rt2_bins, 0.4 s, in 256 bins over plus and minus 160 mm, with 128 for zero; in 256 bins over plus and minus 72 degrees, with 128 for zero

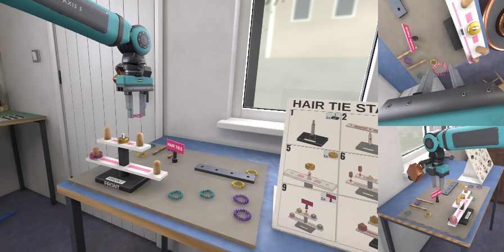R 660 -140 946, 0 -1 -100, -95 31 -1, 37. Camera 124 -531 1059, 91 35 -23, 36 -93 3

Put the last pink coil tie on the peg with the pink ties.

0 75 166 116 129 128 122 178
